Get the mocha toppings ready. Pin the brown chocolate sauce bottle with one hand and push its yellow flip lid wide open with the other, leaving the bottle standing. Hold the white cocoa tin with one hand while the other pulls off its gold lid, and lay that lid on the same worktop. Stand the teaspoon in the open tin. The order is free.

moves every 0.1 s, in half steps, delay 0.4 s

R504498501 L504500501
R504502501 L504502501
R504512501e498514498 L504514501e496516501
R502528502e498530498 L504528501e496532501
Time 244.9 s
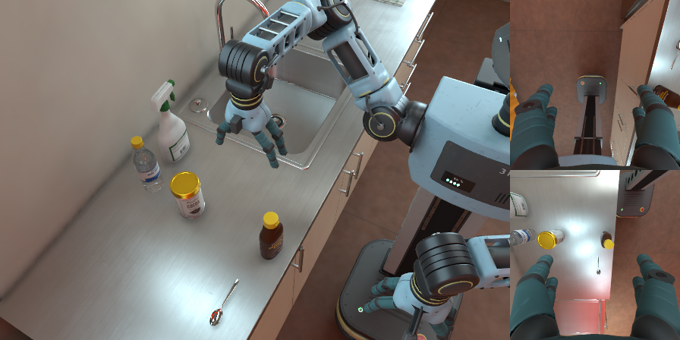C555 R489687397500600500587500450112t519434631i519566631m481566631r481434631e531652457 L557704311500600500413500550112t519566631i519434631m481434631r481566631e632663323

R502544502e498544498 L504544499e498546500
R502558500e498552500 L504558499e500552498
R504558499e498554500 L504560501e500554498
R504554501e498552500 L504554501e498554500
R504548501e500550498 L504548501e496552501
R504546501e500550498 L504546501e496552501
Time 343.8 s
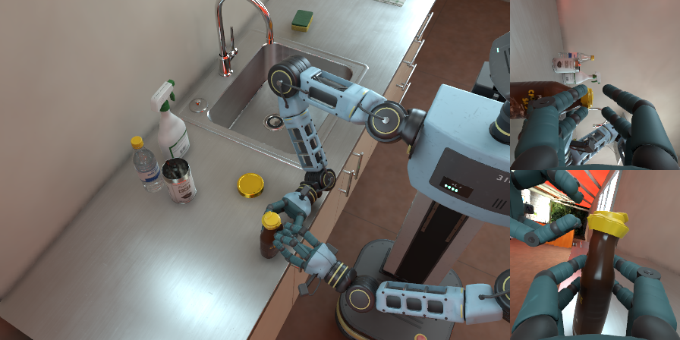C555 R499764386437493422425478562024t519484629i519524632m481522631r481477631e513705466 L505745373422490562508401494020t519518631i519482631m481482631r481518631e618725325

hold
hold
hold
hold
Ri500468486
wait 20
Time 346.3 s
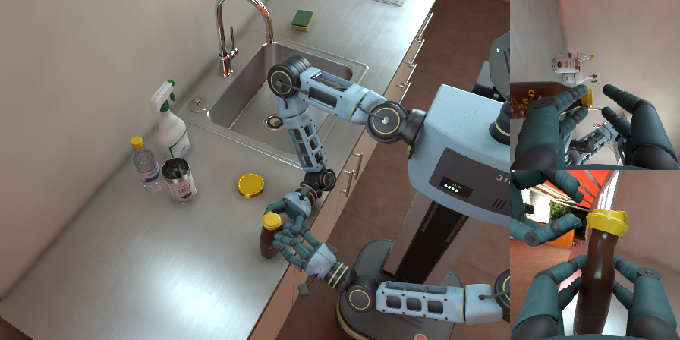C555 R499764385438493422425478562024t519484629i519524632m481521631r481478631e513705466 L505745373422490562508401494020t519518631i519482631m481482631r481518631e618725325

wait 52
L496502503503494504500
L495504505505490507500
L493506507508484511500
L494508509508484511500
L490506510506488509500
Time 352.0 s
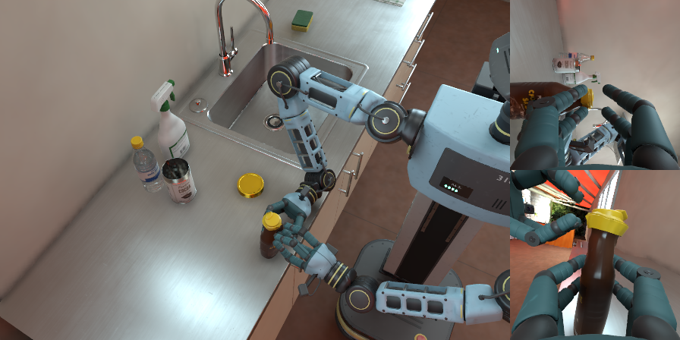C555 R499764385438493422425478562024t519484629i519524632m481522631r481478631e513706466 L505745373422490562508401494020t519518631i519482631m481482631r481518631e618725325

L488502510
L489500508
L493500505
hold
hold
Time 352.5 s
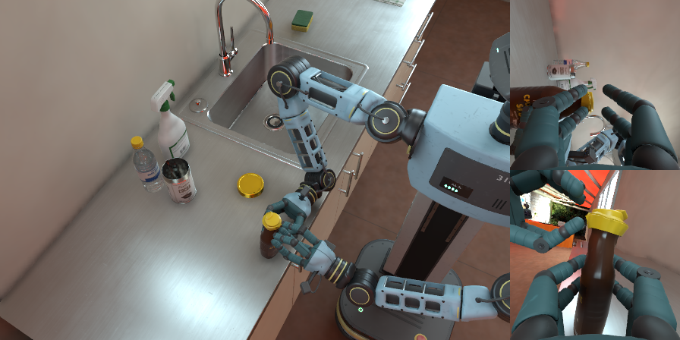C555 R499764385438493422425478562024t519484629i519524632m481522631r481478631e513706466 L504746374418482554515402490020t519518631i519482631m481482631r481518631e620733328

L498502500
hold
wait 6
Lm500499501
L496500503
L497500505
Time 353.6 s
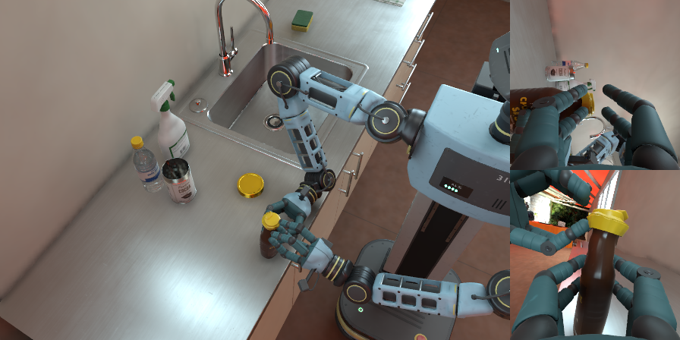C555 R499764385438493422425479562024t519484629i519524632m481522631r481478631e513706466 L503746375418481553516402490020t519518631i519482631m481482631r481518631e619734330

L495500505
L496498503
L496496503
L496494501
L496492501m500501500
L496492501
L496490501
L494490503
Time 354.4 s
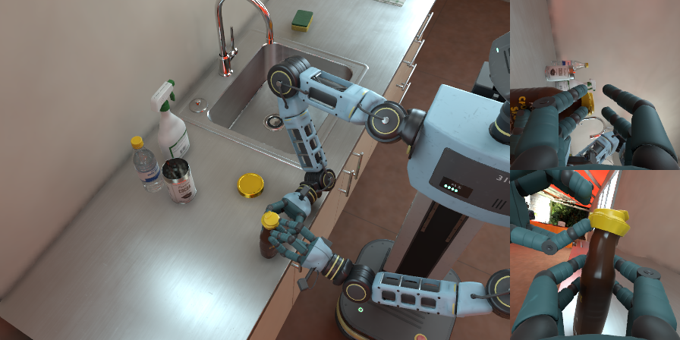C555 R499765386438493422425479562024t519484629i519524632m481522631r481478631e513705466 L502745376418481553516402490020t519518631i519482631m481482631r481518631e619733330

L496490503
L498488502
L496488503m500503499
L497488505
L497486505m500507498
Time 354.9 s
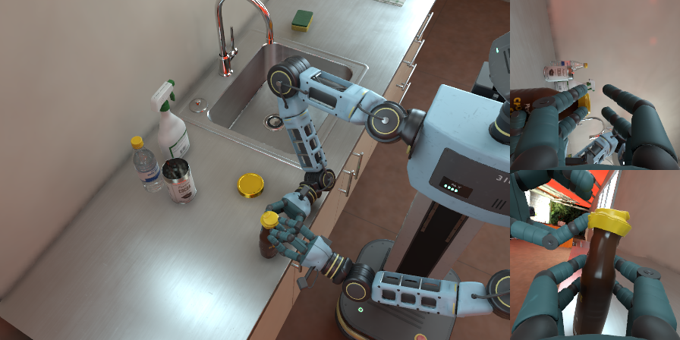C555 R499765386437493422425479562024t519484629i519524632m481522631r481479631e513705466 L502744376418481553516402490020t519518631i519482631m481481631r481518631e618733329

L499486504m500509498
L499486504m500511498
L497484505m500514498
L497482505m500516497
Lm500519496
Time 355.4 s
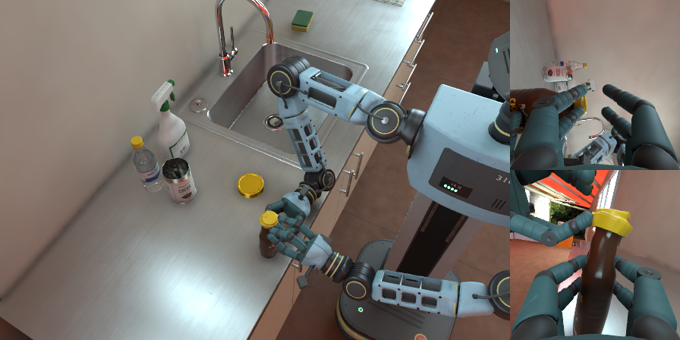C555 R499765386437493422425479563024t519485629i519525632m481522631r481479631e513705466 L502742376417482553516402491020t519518631i519482631m481475632r481518631e619732329

Lm500522495
Lm500525494
Ri500466485 Lm500527493
Lm500529492
Lm500529491
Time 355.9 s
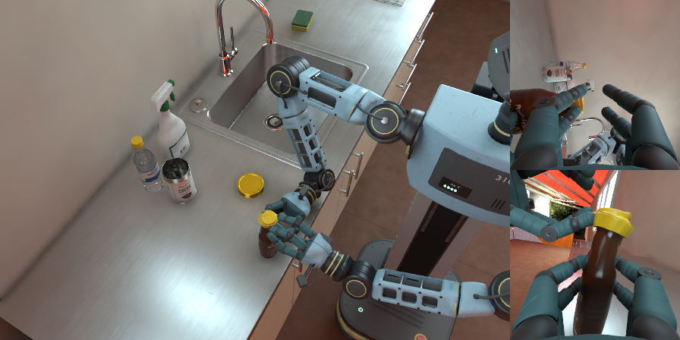C555 R498765386437493422425479563024t520485629i519525632m481522631r481479631e513705466 L502740376417482553516402491020t519518631i519482631m481470633r481518631e619731328

Lm500528491
Rr500527488 Lm500528490
Lm500528490
Lt500497500i500502500m500520493r500498500
L499490504504498501500t500495500i500504500m500501500r500496500
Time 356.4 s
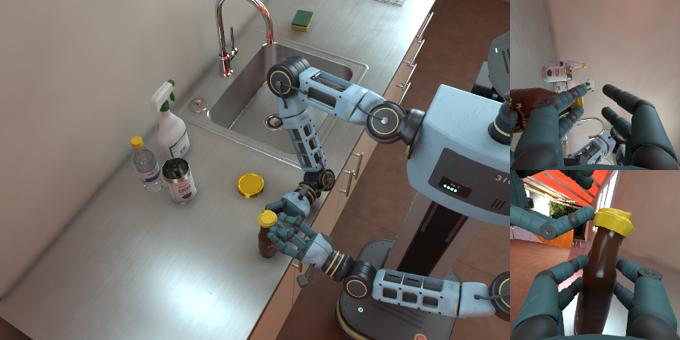C555 R498765386437493423425479563024t520486629i519526632m481522631r481479631e513705466 L502740376417483553515402491020t519518631i519482631m481475632r481518631e619731328

L500496500506498501500t500495500m500486505
Lt500495500i500504500m500485505r500496500
L500498498t500495500i500504501m500490503r500496501
L500496500t500494500i500504500m500495501r500496500
L500494500t500494500i500505500r500495500
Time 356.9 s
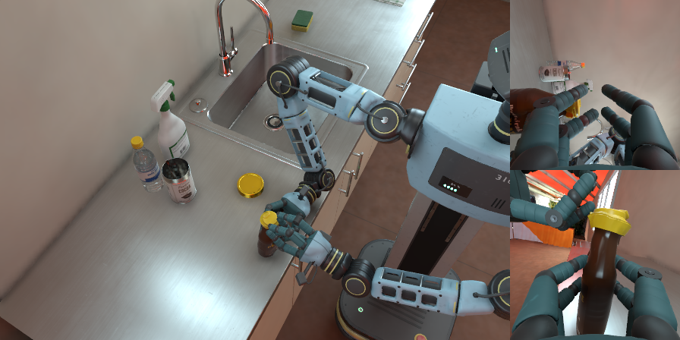C555 R499765386437493422425478563024t519485629i519526632m481523632r481480630e513705466 L501739377417481553516402490016t519515631i519483631m481497626r481516631e618731328

L500492500t500494500i500505500r500495500
L498492500t500494500i500505500r500495500
L498492500t500495500i500505500r500495500
L496492503i500506499r500495500
Lt500496499i500507499r500495500
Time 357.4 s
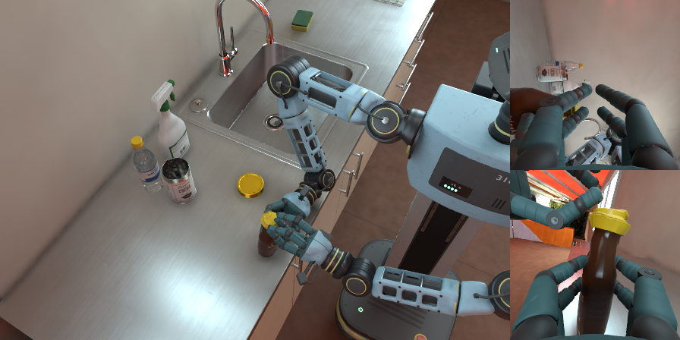C555 R499765386437493422425477562025t519485629i519526632m481524632r481480630e513706466 L501738377417480552516402488002t519507631i519489631m481483631r481510631e619731328

L498496500i500508499r500495500
Li500508498m500501500r500497499
Lt500498498i500507497m500503500r500499499
Lt500499498i500506497m500502500r500501499
Lm500502500
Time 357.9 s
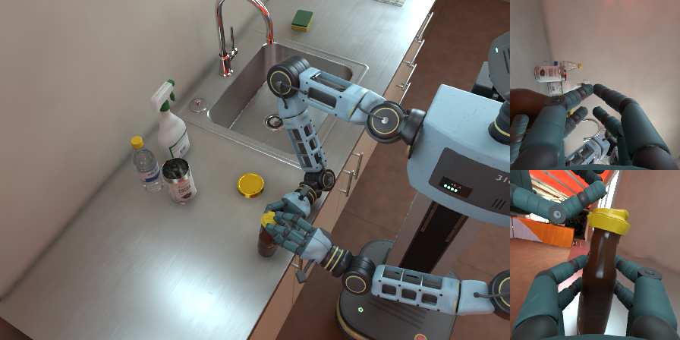C555 R499765386437493422425477562025t519485629i519526632m481524632r481480630e513705466 L501736377417480552517402488000t519504633i519491633m481482631r481503631e618730328

Lt500496497i500507496m500504499r500499499
Li500507496r500498498
Lr500498499
Lt500496498
Li500506497
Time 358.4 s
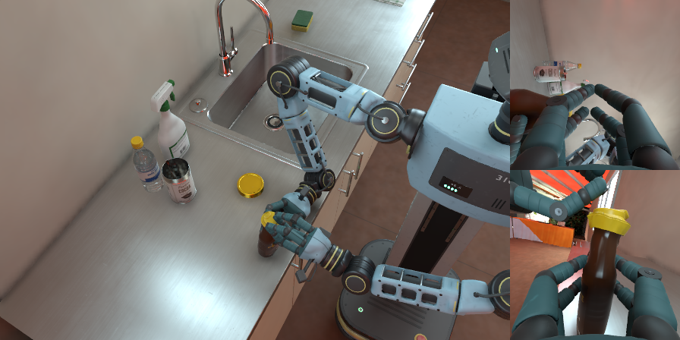C555 R499765386437493422425477562025t519485629i519526632m481524632r481480630e513705466 L501736377417480552517402488000t519506632i519493632m481484631r481501630e618730328

Lt500497498
hold
hold
hold
hold
Li500505497
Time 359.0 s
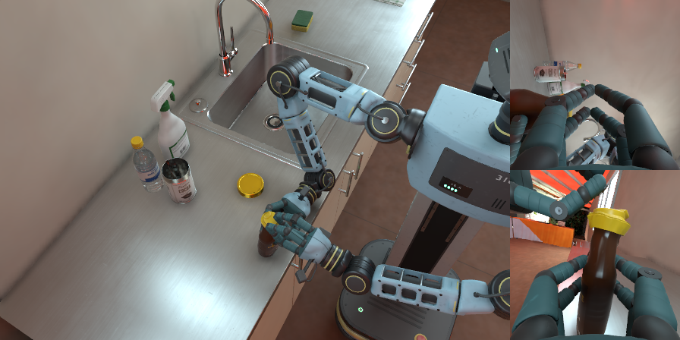C555 R499765386437493422425477562025t519485629i519526632m481524632r481480630e513705466 L501736377417480552517402488000t519506631i519494631m481486630r481501629e618730328

hold
Lt500497499i500505498
Li500505498
hold
Lt500498498i500504498
hold
Lt500498499
hold
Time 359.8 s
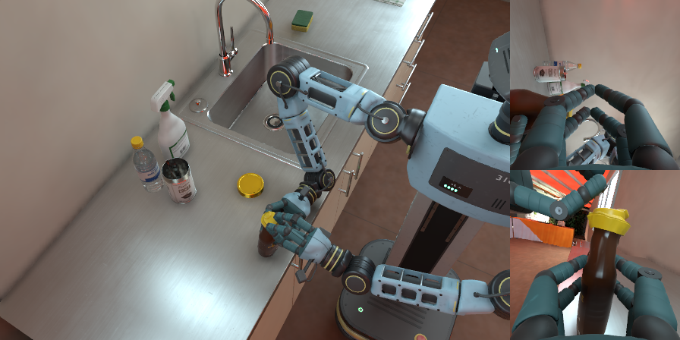C555 R499765386437493422425477562025t519485629i519526632m481524632r481480630e513705466 L501736377417480552517402488000t519506631i519493631m481486630r481501629e618730328

hold
hold
hold
hold
hold
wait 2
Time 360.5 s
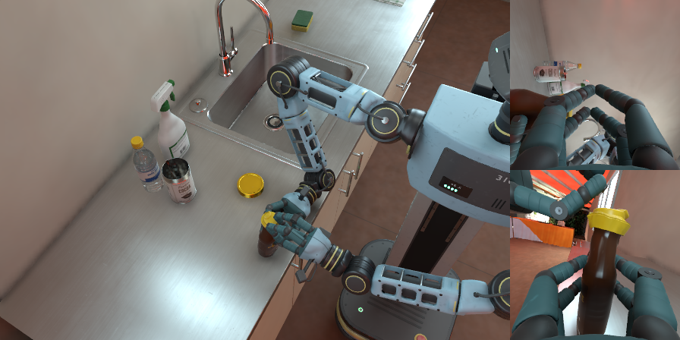C555 R499765386437493422425477562025t519485629i519526632m481524632r481480630e513705466 L501736377417480552517402488000t519507631i519494631m481486630r481501629e618730328

hold
hold
Lt500498499
hold
hold
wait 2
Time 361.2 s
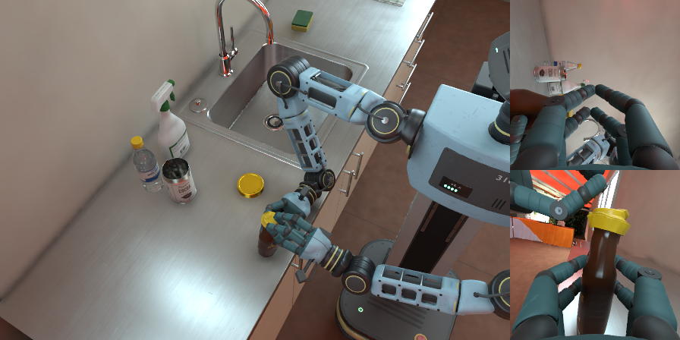C555 R499765386437493422425477562024t519485629i519526632m481524632r481480630e513705466 L501736377417480552517402488000t519507631i519494631m481486630r481501629e618730328

hold
hold
Li500503498
hold
hold
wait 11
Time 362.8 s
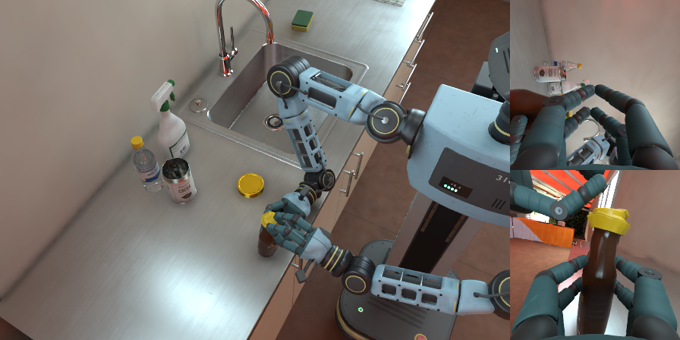C555 R499765386437493422425477562025t519485629i519526632m481524632r481480630e513705466 L501736377417480552517402488000t519506630i519493630m481486630r481501629e618730328

hold
hold
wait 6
L504508489495502497500t500499499i500503499
L511518480493504493500t500504500i500498500m500499500r500505501
L518520475490506490500t500511501i500489501m500497501r500513502
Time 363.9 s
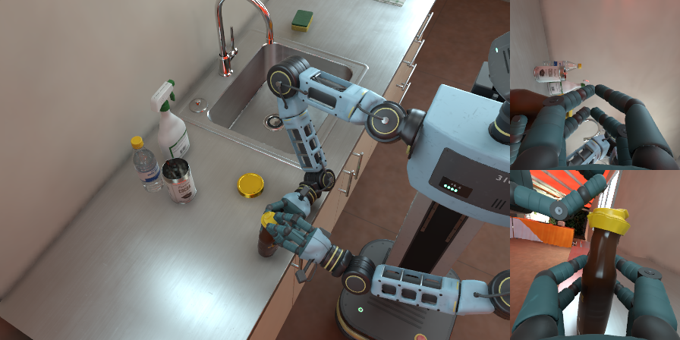C555 R499765386437493422425477562025t519485629i519526632m481524632r481480630e513705466 L501736377417480552517402488000t519506631i519493630m481486630r481501629e618730328

L524518473490506488500t500514501i500485501m500496501r500517502
L522518476489506486500i500488501r500513501
L515522483489506484500t500505500i500494500
L507526493489506484500t500501500i500499500
L500524498489506484500t500499500
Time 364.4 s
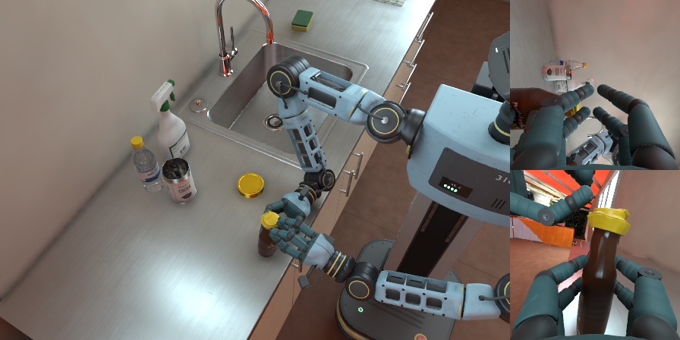C555 R499765386437493422425477562024t519485629i519526632m481524632r481480630e513705466 L503739374418486555512401492009t519513631i519488631m481485631r481507631e619728325

L494518503492504487500i500501500
L493512505t500498500
L495506505497502496500i500501500
hold
Lt500499500i500501500
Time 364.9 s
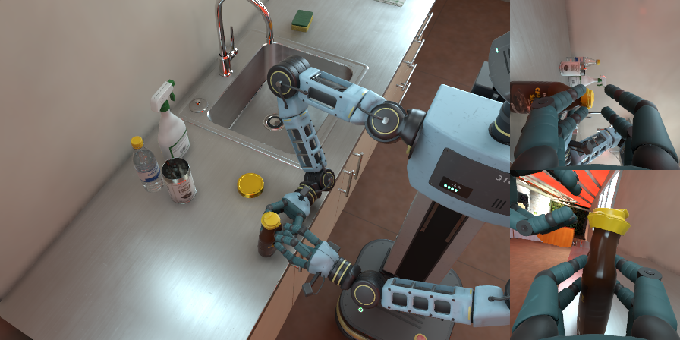C555 R499765386437493422425477562025t519485629i519526632m481524632r481480630e513705466 L505744371419500559500400500024t519520631i519480631m481482631r481517631e620720321

L500500500
hold
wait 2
L502500500
hold
L502500500
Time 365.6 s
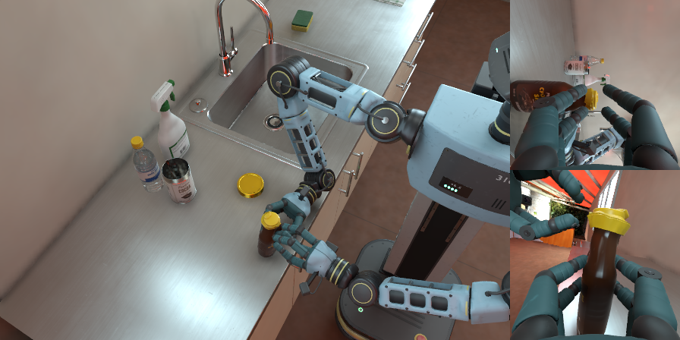C555 R499765386437493422425477562025t519485629i519526632m481523631r481480630e513705466 L505745372420503560498400502020t519518631i519482631m481482631r481518631e619718323

hold
hold
hold
hold
hold
hold
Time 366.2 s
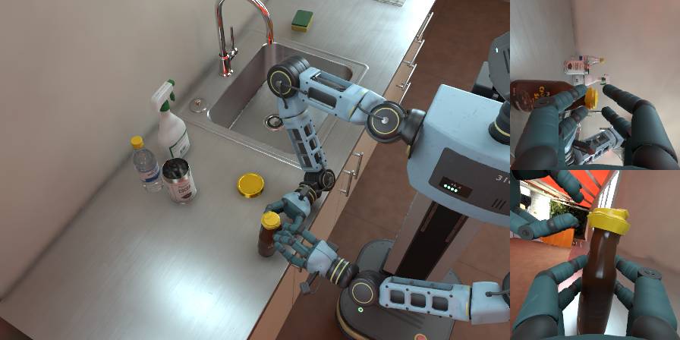C555 R499765386437493422425477562024t519485629i519526632m481524632r481480630e513705466 L505745372420503560498400502020t519518631i519482631m481482631r481518631e619718322

hold
hold
hold
hold
hold
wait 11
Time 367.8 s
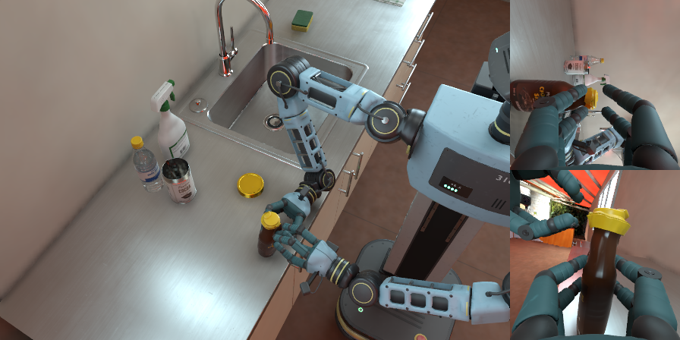C555 R499765386437493422425477562025t519485629i519526632m481523631r481480630e513705466 L505745372420503560498400502020t519518631i519482631m481482631r481518631e619718322

hold
hold
hold
hold
hold
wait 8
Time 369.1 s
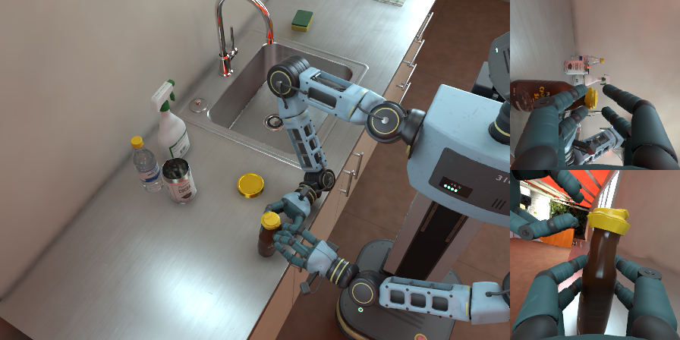C555 R499765386437493422425477562025t519485629i519526632m481523632r481480630e513705466 L505745372420503560498400502020t519518631i519482631m481482631r481518631e619718322

hold
hold
hold
hold
hold
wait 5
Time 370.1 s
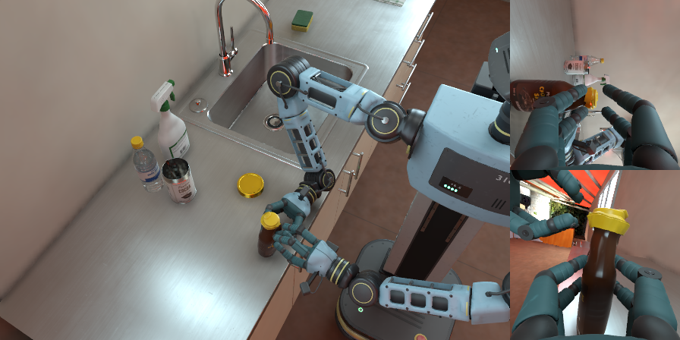C555 R499765386437493422425478562025t519485629i519526632m481523631r481480630e513705466 L505745372420503560498400502020t519518631i519482631m481482631r481518631e619718322

hold
hold
hold
hold
hold
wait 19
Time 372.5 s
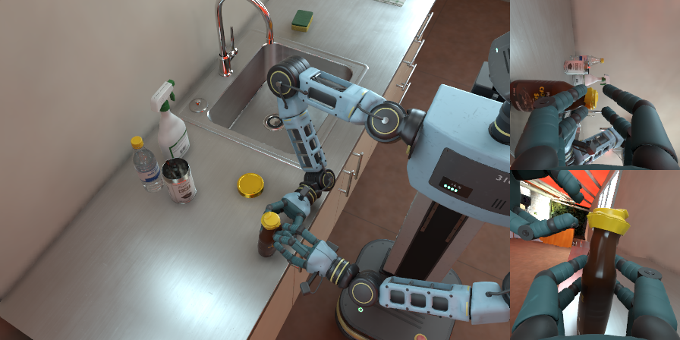C555 R499765386437493422425477562025t519485629i519526632m481524632r481480630e513706466 L505745372420503560498400502020t519518631i519482631m481482631r481518631e619718322

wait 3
L497500505500496500500
R503516504 L494500509500494500500
R503518504 L493498516500492500500
R501520504 L491498518500492500500
R501522504 L489500516
R500522502 L488500512
R500524502 L487502508
L489502506
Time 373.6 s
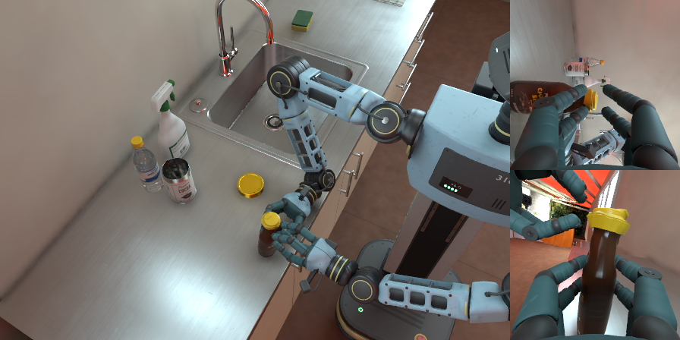C555 R499765386437493422425477562025t519485629i519526632m481524632r481480630e513706466 L504745373418503558498400502020t519518631i519482631m481482631r481518631e619719323

hold
hold
hold
hold
hold
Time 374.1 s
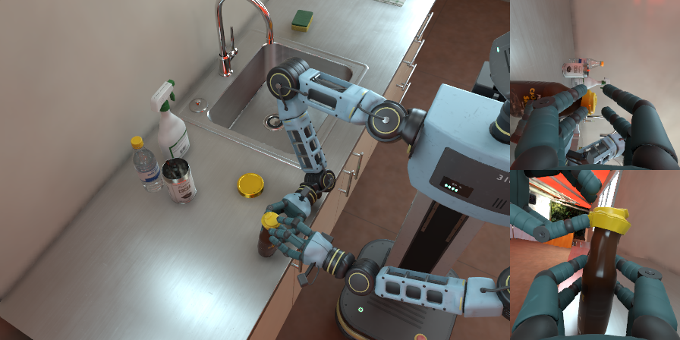C555 R499765386437492422425477562025t519485629i519526632m481523631r481480630e512706465 L502745376417503556498400502020t519518631i519482631m481482631r481518631e617721325

hold
Lm500502499
R498522502r500525489
L492500501
L491500504
L491502504
L490502502
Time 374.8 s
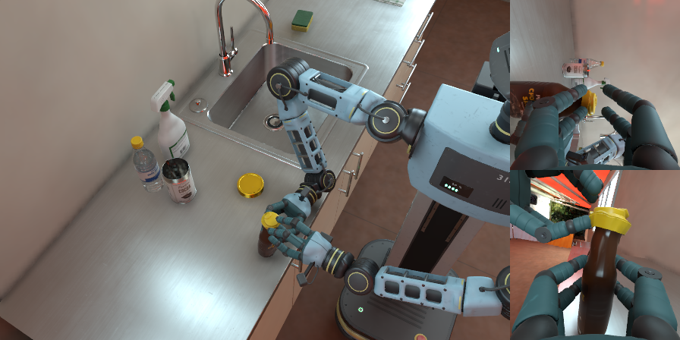C555 R499765386437493422425477562025t519485629i519526632m481523631r481481630e512706465 L502745377417503556498400502020t519518631i519482631m481481631r481518631e617721325

L490502502
Lm500501501
L492498503
L492496503
L492492501
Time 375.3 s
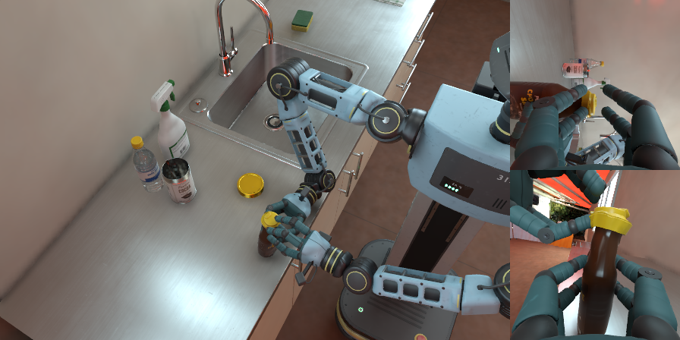C555 R499765386437493422425477563025t519485629i519526632m481523631r481481630e512706465 L501745377417503556498400502020t519518631i519482631m481482630r481518631e616721326

L492490501
R500522502 L494488503m500503500
L492486503
L492484503m500506499
L493482505m500509498
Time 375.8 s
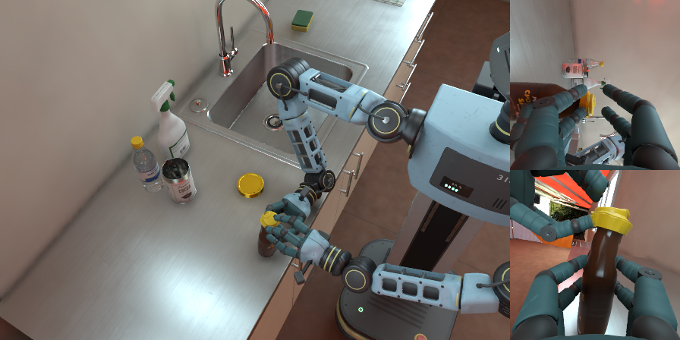C555 R499765386437493422425478563025t519485629i519526632m481523631r481481630e512706465 L500744377417503556498400502020t519518631i519482631m481480632r481518631e616720327

L493482505m500512498
L493482505m500516497
L493482505m500519496
L493480505m500523495
L492478503m500526493
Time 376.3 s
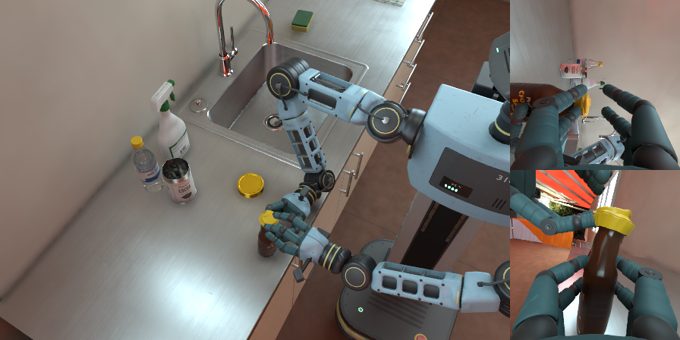C555 R499765386437492423425478563025t519486629i519527633m481523631r481481630e512706465 L500741378417504556497400503020t519518631i519482631m481472633r481518631e616718326

L490478500m500530492
L490478502m500534491
L489478504m500537489
Rt499510496 L491482508m500533489
L494480509m500531488
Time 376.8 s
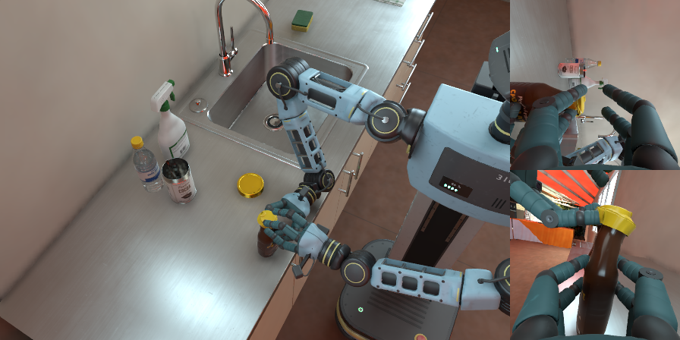C555 R498765386437493422425478563025t520487628i519529633m481524632r481481630e512706466 L499739379417504556497400503020t519518631i519482631m481466634r481518631e615716326

L493480507m500529489
L492482503m500529488
Ri500459484 L494484503m500530488
Rm500467486 Lm500503499
Lm500484507
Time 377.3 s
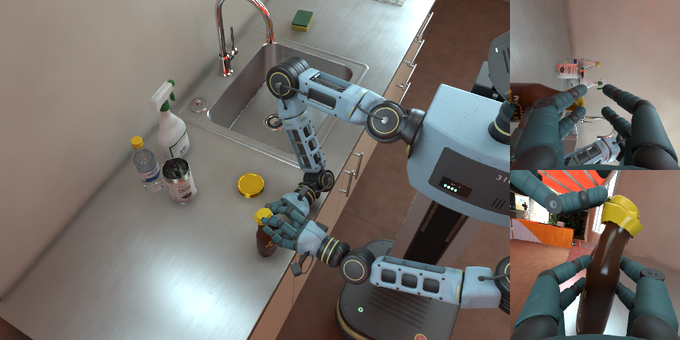C555 R498765386437493423425479563026t519489628i519532633m481526632r481483629e512706466 L498736379417505556497400504020t519518631i519482631m481478631r481518631e615714327

Lm500479509
Lm500484506
hold
hold
hold
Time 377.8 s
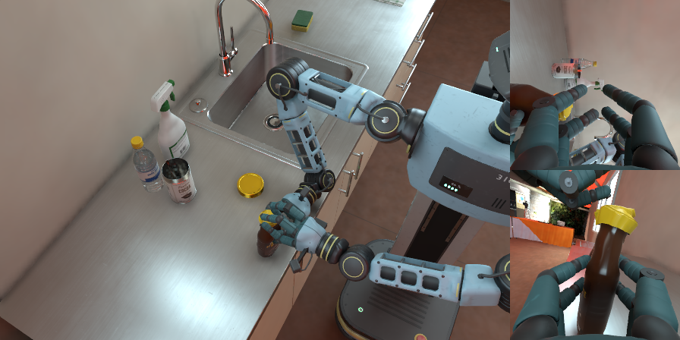C555 R499766386437493422425477562027t519488628i519531633m481526632r481482630e512706465 L498734380417503556498400502020t519518631i519482631m481494627r481518631e614714327

hold
hold
hold
hold
hold
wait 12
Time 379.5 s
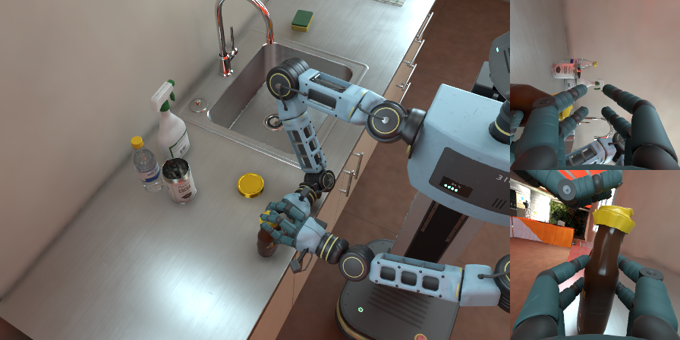C555 R499766386437493422425476562027t519488628i519530633m481525632r481482630e512706465 L498734380417503556498400502020t519518631i519482631m481483631r481518631e614714327

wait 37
L501500494496500503500t500504500i500496500m500495500r500505500
L505500491491500506500t500516500i500484500m500483500r500517500
L511500484482500511500t500522500i500478500m500477500r500523500
L517500479473500517500
L520500474467500522500
L522502474465500522500
L518502475466500524500
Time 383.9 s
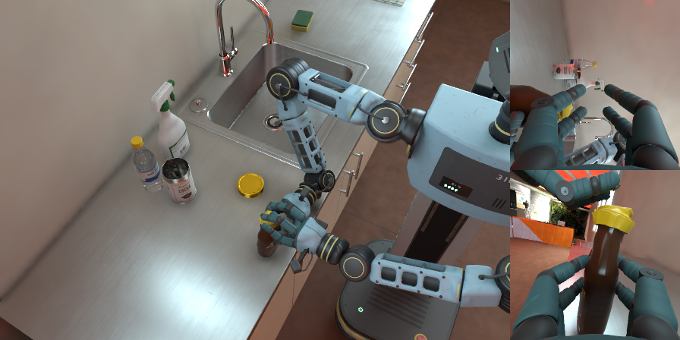C555 R499766386437493422425477562027t519487629i519530633m481525632r481482630e512706465 L498733379417503556499400504030t519523631i519477631m481478631r481523632e615714327

L514504477464500525500
L508508478464500525500
L505510481463500523500
L501512482465500522500e505504495
L499514482465500522500e504502497
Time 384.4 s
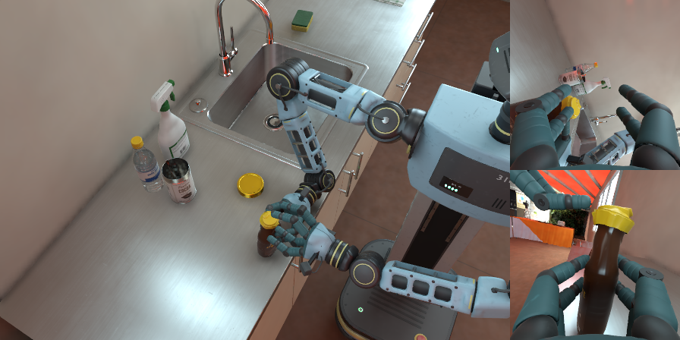C555 R499766386437493422425477562027t519487629i519530633m481525632r481482630e512706465 L503733374416503555515405528065t519540631i519460631m481459631r481541631e620716321

L499514482464500525500e504506497
L499514482464500525500e508506497
L501514484463500523500e502508498
L499512484465500522500e506506497
L498514486465500522500e502508500
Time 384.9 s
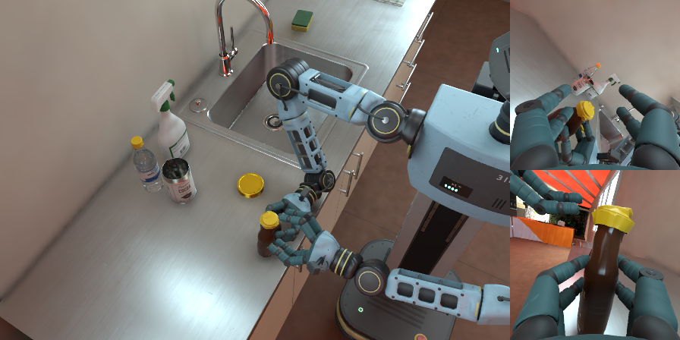C555 R499766386437493422425476562027t519487629i519530633m481525632r481482630e512706465 L504735370416503554531421553065t519541631i519459631m481459631r481541631e622718319

L496516489464500525500e500508502
L495516493464500525500
L494518499464500525500
L492520503465500522500e494516511
L491520504465498522500e494512511
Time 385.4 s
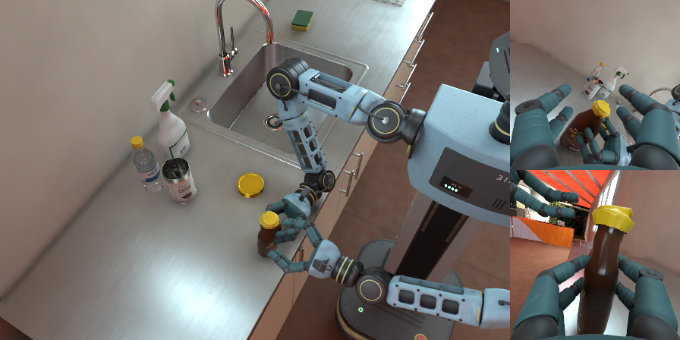C555 R499766386437493422425476562027t519487629i519530633m481525632r481482630e512707465 L505738367415502553544446572065t519541631i519459631m481459631r481541631e623719318

L491520504465498522500e492508512
L492520503467500522500
L494516503475500517500
L496512503482500511500
hold
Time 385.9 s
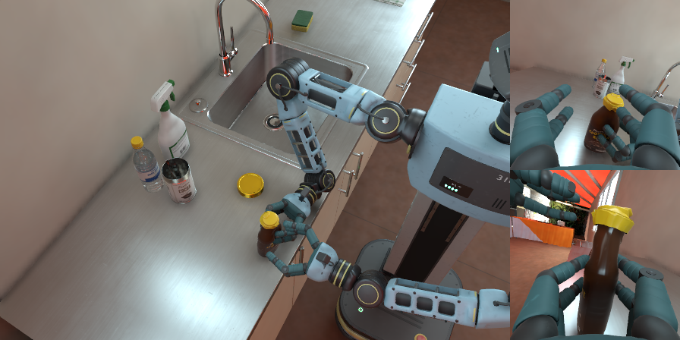C555 R499766386437493422425476562027t519487629i519530633m481525632r481482630e512706465 L503742367415501552551477583065t519541631i519459631m481459631r481541631e622722320

L498504498
L498502498498500500500
hold
L498502498500500500500
hold
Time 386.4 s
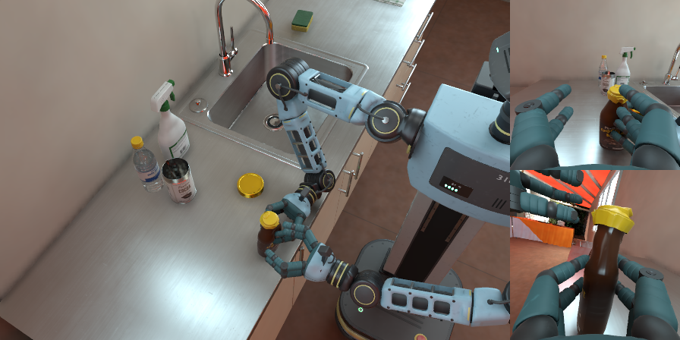C555 R499766386437493422425476562027t519487629i519530633m481525632r481482630e512706465 L503745368415500552552499585065t519541631i519459631m481459631r481541631e621725322

hold
hold
hold
hold
hold
hold
hold
hold
hold
hold
hold
hold
hold
hold
hold
hold
hold
hold
Rt499511495
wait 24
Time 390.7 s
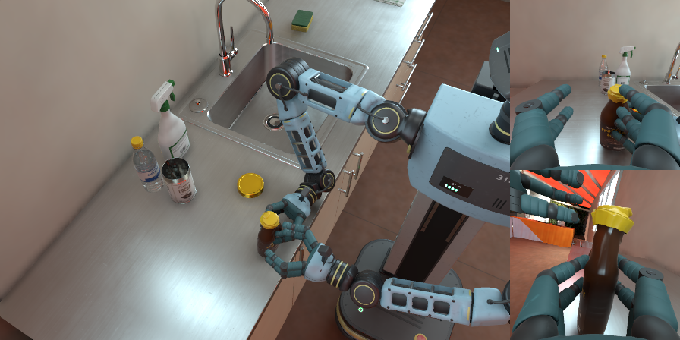C555 R499766386437493422425476562027t519487629i519530633m481525632r481482630e512706465 L502745368415500552552500585065t519541631i519459631m481459631r481541631e621725322

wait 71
L496500501
L492500503
L487500506
L484500511
L482500513
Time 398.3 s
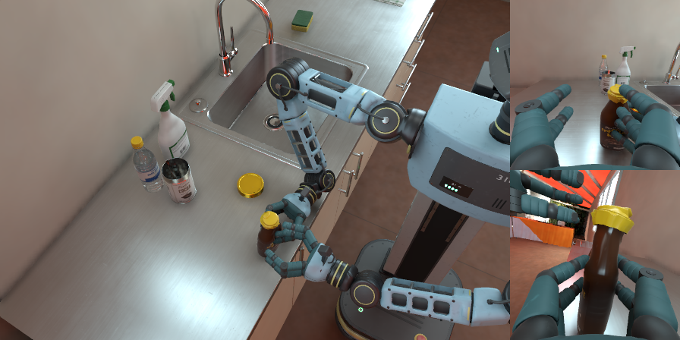C555 R499766386437493422425476562027t519487629i519530633m481525632r481482630e512706465 L502745368415500552552500585065t519541631i519459631m481459631r481541631e621725322

L484500511
L485500509
L487500506
L489500506
L491500506
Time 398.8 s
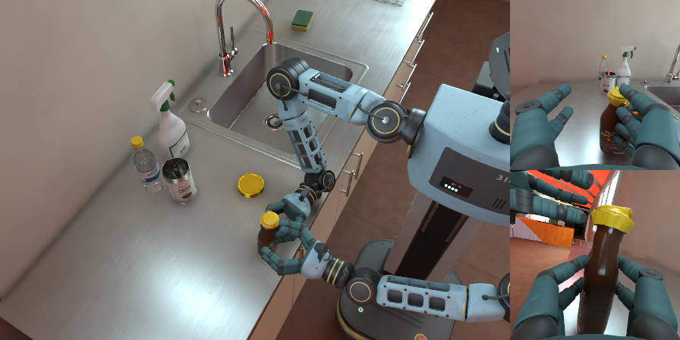C555 R499766386437493422425476562027t519487629i519530633m481525632r481482630e512706465 L500744370415500552552500585065t519541631i519459631m481459631r481541631e619724325

L493500505
L494500503
hold
hold
L496500501r500501500
